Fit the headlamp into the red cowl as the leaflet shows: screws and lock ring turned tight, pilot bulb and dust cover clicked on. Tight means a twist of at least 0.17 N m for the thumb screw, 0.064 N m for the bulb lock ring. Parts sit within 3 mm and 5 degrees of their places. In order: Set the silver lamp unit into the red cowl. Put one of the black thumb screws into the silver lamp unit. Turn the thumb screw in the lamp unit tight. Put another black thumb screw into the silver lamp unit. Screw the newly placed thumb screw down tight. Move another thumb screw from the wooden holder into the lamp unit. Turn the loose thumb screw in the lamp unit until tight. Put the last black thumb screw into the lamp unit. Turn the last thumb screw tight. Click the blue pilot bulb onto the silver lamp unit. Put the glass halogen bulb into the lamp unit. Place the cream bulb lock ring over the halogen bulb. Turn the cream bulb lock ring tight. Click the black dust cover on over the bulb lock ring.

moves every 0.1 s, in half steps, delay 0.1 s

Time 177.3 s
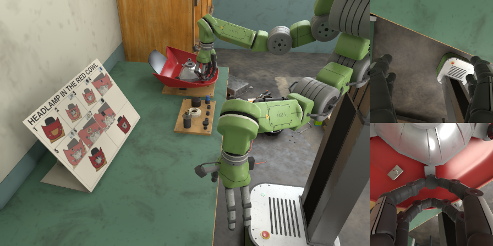C538 R518673555500600500575500566017t519485645i518517645m482504640r482496640e592620534 L521655364500600500481500598126t518574647i518426647m482426647r482574647e581611410

hold
R498496499500536500500
R493496496500570500500
R492496495500586500500
R490496496499586502500
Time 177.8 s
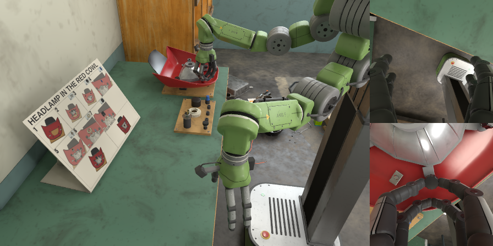C538 R517673555500600500588500547017t519485645i518517645m482504640r482496640e591620534 L521656364500600500481500598126t518574647i518426647m482426647r482574647e581611410

R491496499499588502500
R490496501500588500500
R492496502500588500500
R493496503502582501500
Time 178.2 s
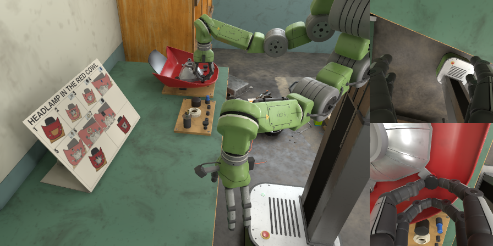C538 R515673555500600500599500488017t518485645i518517645m482504640r482496640e589622535 L521656364500600500481500598126t518574647i518426647m482426647r482574647e581611410

R498496503502554501500
R504496505502524501500
hold
Ri500445449r500543459
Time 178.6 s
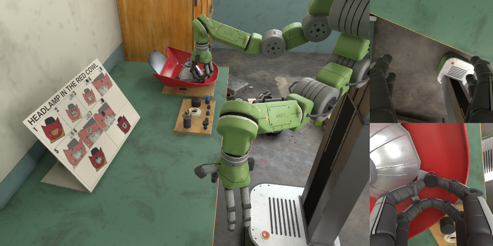C538 R513673554499600500588501452015t518484645i518516645m482504640r482496640e587623535 L521656364500600500481500598126t518574647i518426647m482426647r482574647e581611410

Rt501534479i500453466m500465473r500535472
Rt500513495i500481492m500486493r500514493
Rt500499500i500500501m500499500r500500501
Rt500499500i500501500m500501500r500499500
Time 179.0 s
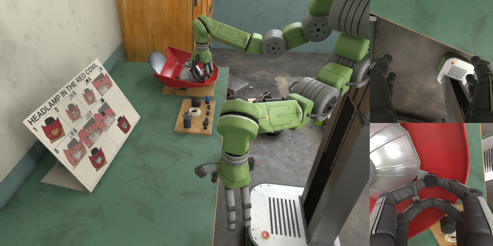C538 R513673554499600500588501452016t517484645i518516645m482505641r482496641e587623535 L521656364500600500481500598126t518574647i518426647m482426647r482574647e581611410

Rt501499499i500502499m500501499r500499499
Ri500502499m500501499r500499499
hold
R502500501
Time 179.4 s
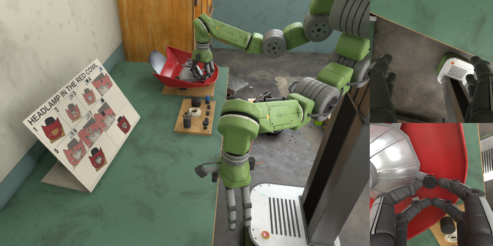C538 R513672555499600500587501451023t518479646i518518645m482508641r482493641e587623535 L522655364500600500481500598126t518574647i518426647m482426647r482574647e581611410

R503498499500498500500
R504488498500490500500t500502499
R506478499500480500500t500501499i500501500r500499500
R507476500500474500500
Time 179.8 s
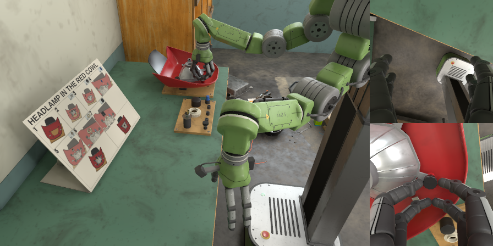C538 R513672555499600500588501453023t518480645i518519645m482508641r482493641e587623535 L521656364500600500481500598126t518574647i518426647m482426647r482574647e581611410

R507484500500472500500t500499501i500502501m500507502r500492502
R506492499500474500500t500498502i500502501m500511504r500489504
R506498499500474500500t500497502i500502501m500512505r500488504
R506498499500474500500i500502501m500509504r500491503
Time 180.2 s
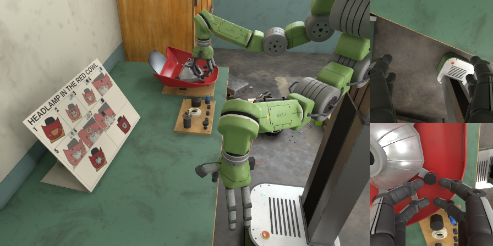C538 R514668555499600500596501471025t518480645i518521646m482513642r482487643e588621535 L522655364500600500481500598126t518574647i518426647m482426647r482574647e581611410

R506500501500476500500m500506502
R504510500500484500500r500497501
R504518500i500501500
R502520501
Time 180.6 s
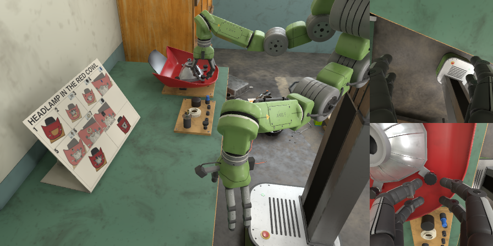C538 R515669554499600500599501486028t518478646i518522646m482522646r482478646e589621534 L521656364500600500481500598126t518574647i518426647m482426647r482574647e581611410

R502516501t500502500i500497500m500498500r500502500
Rt500508500i500491500m500492500r500508500
Rt500504499i500494498m500494498r500506498
R502498501t500519492i500473488m500473488r500527488
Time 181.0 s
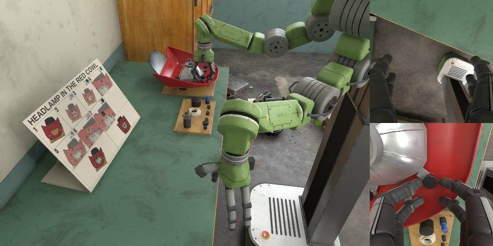C538 R515672554499600500599501487024t518480646i518520647m482520646r482480646e589622534 L521656364500600500481500598126t518574647i518426647m482426647r482574647e581611410

Rt500534479i500455468m500456469r500544469
Rt500544467i500446450m500451454r500549454
Rt501542468i500447451m500459462r500541462
Rt501544468i500445450m500458462r500542462
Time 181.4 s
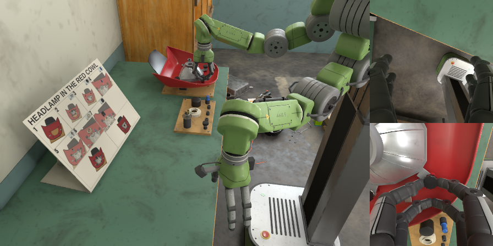C538 R515673554499600500599501487017t518483645i518516645m482505639r482496640e589622534 L521656364500600500481500598126t518574647i518426647m482426647r482574647e581611410

R503496502500504500500
R501496503500524500500
R498496503500542500500
R498496503500534500500
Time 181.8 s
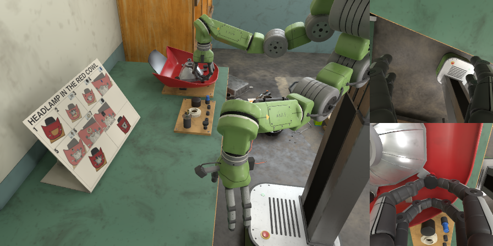C538 R514673554500600500598500481017t519483645i518516645m482504640r482496640e589622535 L521656364500600500481500598126t518574647i518426647m482426647r482574647e581611410

hold
R503496502
hold
R506496506502508501500
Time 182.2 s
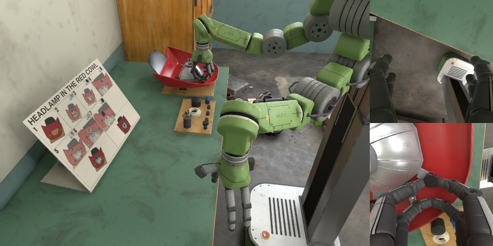C538 R514673554500600499595500468016t519484645i518515645m482504640r482496640e588623535 L521656364500600500481500598126t518574647i518426647m482426647r482574647e581611410

R502496508502532501500
R498496511500552500500
R499496509500542500500
R504496509
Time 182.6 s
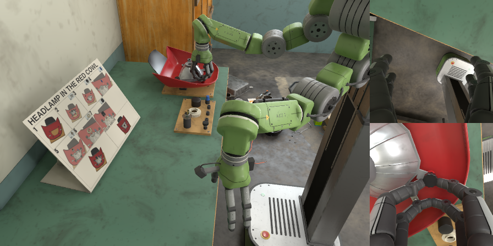C538 R513673554499600499587500451015t518484645i518514644m482504640r482496640e587623535 L521656364500600500481500598126t518574647i518426647m482426647r482574647e581611410

hold
hold
Rt500533480i500459468m500465473r500535473
Rt501500500i500493495m500492496r500508496
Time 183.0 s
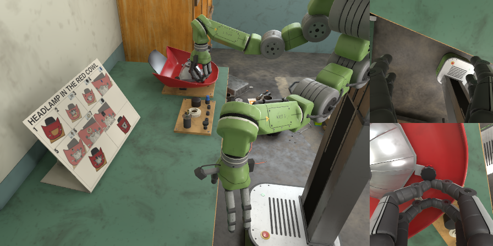C538 R511673552499600498583500445000t517496640i518505642m482504640r482496640e586624535 L521656363500600500480500598126t518574647i518426647m482426647r482574647e581611410

R513500525503502499500t501482507i500514504m500512505r500488505
Rt501481507i500516504m500515505r500485505
Rt501483506i500515504m500514504r500486504
Rm500509502r500491502
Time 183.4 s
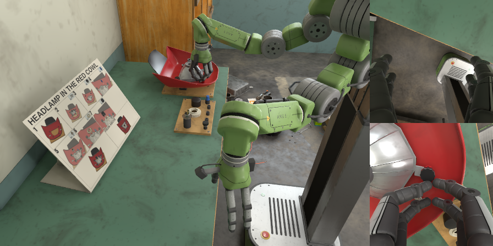C538 R512672552499600498583500444004t515493641i518513644m482512644r482488644e587623535 L522656363500600500481500598126t518574647i518426647m482426647r482574647e581611411

Rt503483505m500504501
Rt503481506
Rt504478506
Rt505475506
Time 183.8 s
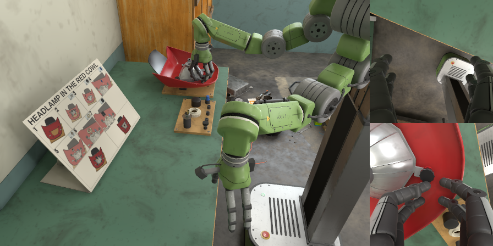C538 R512671552499600499583500444014t515491641i518522646m482520646r482480646e586623535 L521656363500600500481500598126t518574647i518426647m482426647r482574647e581611411

R507502523t505475507i500498500m500499500r500501500
R505476508t503495501i500499500
R501446494502498501500t501505500m500500501r500500501
R501438456502492501500t500509499
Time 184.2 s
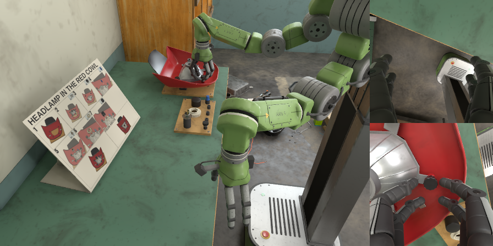C538 R513670556499600499582500443036t519469648i518521646m482520646r482480646e587623536 L521655365500600500481500598126t518574647i518426647m482426647r482574647e581611411

R504446418501486498500t499508499
R505468390501484498500m500501500
R504488380498482499500t499502500
R503498377498482499500r500499500
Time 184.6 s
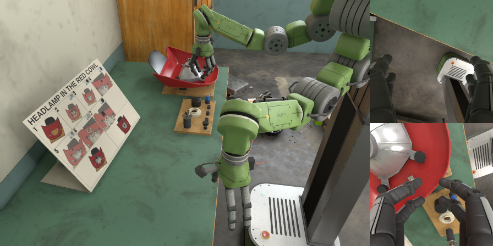C538 R513660541499600501587501450027t519478647i518521646m482520647r482480647e587619531 L521656364500600500481500598126t518574647i518426647m482426647r482574647e581611410

R503500377498482499500
R504500376498484499500
R504500376497484501500
R504498376499482502500
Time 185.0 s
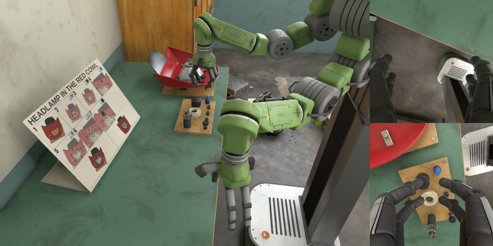C538 R513660515500600501592500462026t519479647i518521646m482521647r482479647e587619522 L521655364500600500481500598126t518574647i518426647m482426647r482574647e581611410

R503498377499482502500
R505504378498482499500
R504512384498484499500
R503532408497486501500
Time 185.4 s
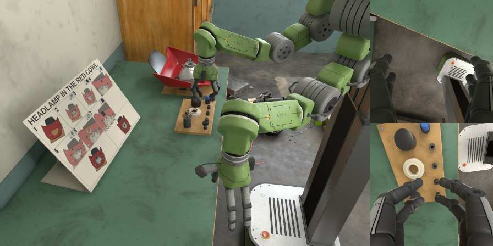C538 R513660489500600501596501474026t519479647i518521646m482521647r482479647e584619513 L522656364500600500481500598126t518574647i518426647m482426647r482574647e581611410

R501548437497488501500
R502554471497492501500
R501546494497494501500
R502530504
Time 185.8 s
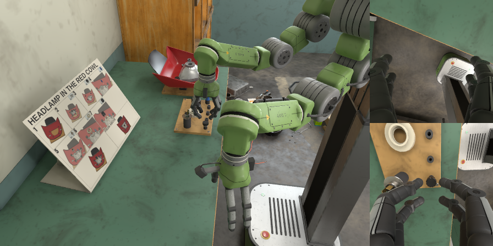C538 R513669474500600501598500482026t519479647i518521646m482521647r482479647e582621507 L521656364500600500481500598126t518574647i518426647m482426647r482574647e581611410

R502510504499500502500
hold
hold
hold
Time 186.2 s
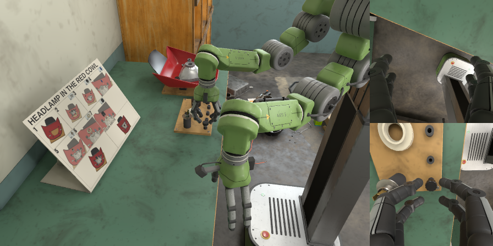C538 R513673475500600500599500483026t519479647i518521646m482521647r482479647e582623507 L521655364500600500481500598126t518574647i518426647m482426647r482574647e581611410

hold
R501498503
R500498504
hold
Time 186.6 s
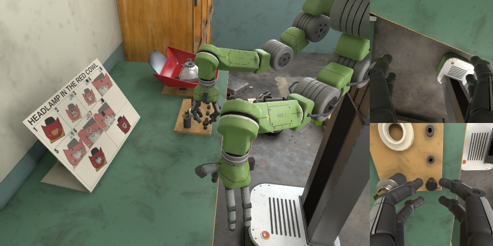C538 R513673475500600500599500483026t519479647i518521646m482521647r482479647e582623507 L521656364500600500481500598126t518574647i518426647m482426647r482574647e581611410

hold
hold
R503514502
R505528503
R505532503500498500500
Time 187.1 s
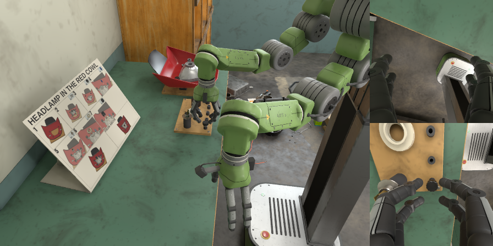C538 R513674475499600500599501483026t519479647i518521646m482521647r482479647e582623508 L521656364500600500481500598126t518574647i518426647m482426647r482574647e581611410

R503522502
R502512501
R502504501
hold
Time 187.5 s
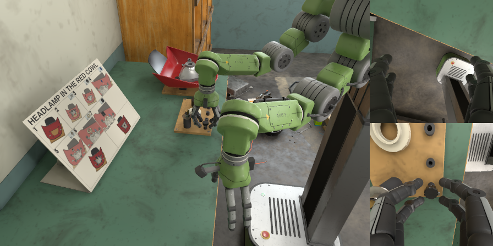C538 R513679475500600500599500484026t519479647i518521646m482521647r482479647e583625508 L521656364500600500481500598126t518574647i518426647m482426647r482574647e581611410

Rt500504500i500498501m500497500r500503500
Rt500506500i500496501m500495500r500505500
Ri500496500
Rt500506500i500494500m500495500r500505500
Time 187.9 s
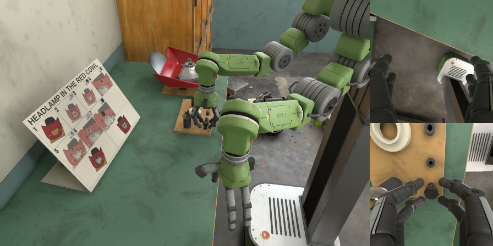C538 R513679475500600500599500484021t519482647i518520647m482519647r482481647e583625508 L521656364500600500481500598126t518574647i518426647m482426647r482574647e581611410

Rt500506500i500494500m500495500r500505500
Rt500506500i500495500m500495500r500505500
Rt500506500i500494500m500495500r500505500
Rt500506500i500494500m500495500r500505500
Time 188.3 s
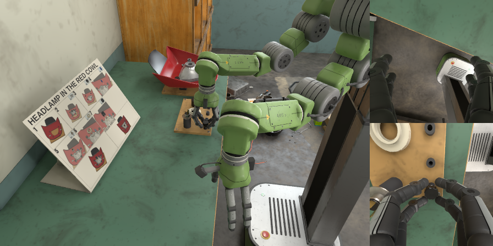C538 R513679475500600500599500484008t519489647i518513647m482513647r482486647e583625508 L521656364500600500481500598126t518574647i518426647m482426647r482574647e581611410

Rt500505500i500494500m500495500r500505500
Ri500494500m500495500r500505500
Rm500495500r500505500
Rt500506497i500492496m500494497r500506497
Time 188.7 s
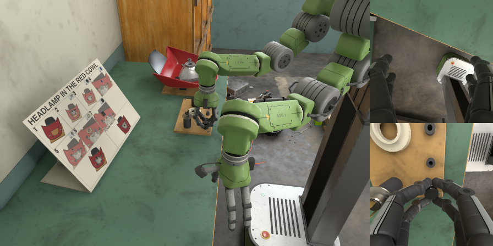C538 R513679475500600500599500484000t519494647i518508648m482508647r482492647e583625508 L521656364500600500481500598126t518574647i518426647m482426647r482574647e581611410

Rt500511495i500485493m500487494r500513494
Rt500512494i500483491m500485492r500514492
Rt500514493i500480490m500483491r500517491
R502494501i500480489m500482491r500517491
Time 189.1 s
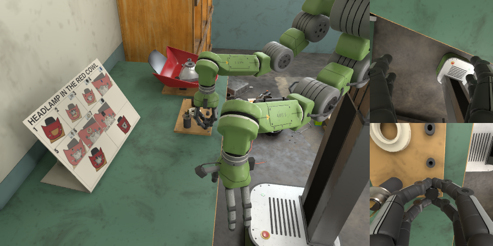C538 R513679475500600500599500484000t519496647i518507647m482506646r482494646e583625508 L521656364500600500481500598126t518574647i518426647m482426647r482574647e581611410

R503468502i500479489r500518491
R502438504500496500500t500514493m500482491
R500408507500490500500t500515492i500478488m500481490r500519490
R500394519500482500500t500517491i500475486m500478488r500522488
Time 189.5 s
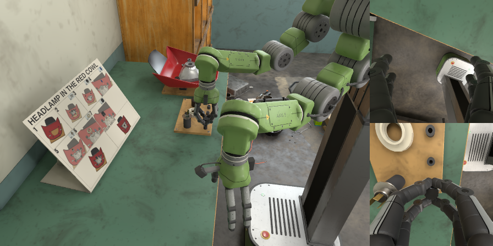C538 R513673475499600500599501485000t519496647i518506647m482505646r482495646e583623508 L521656364500600500481500598126t518574647i518426647m482426647r482574647e581611410

R492404554500478500500t500517490i500474485m500477487r500523487
R485432592501476498500
R481462618501474498500
R479484628501474498500
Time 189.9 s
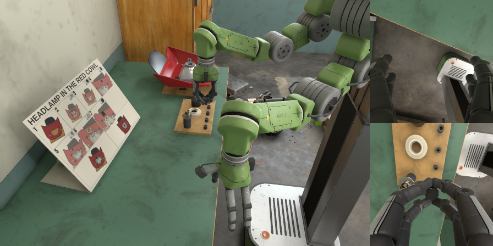C538 R512655485499600500600501499000t519496646i518506647m482505646r482495646e581615511 L522656364500600500481500598126t518574647i518426647m482426647r482574647e581611410

R478496630501476498500
R476498629500476500500
R479500628502476501500
R480498627502476501500e487480544 Le498502499
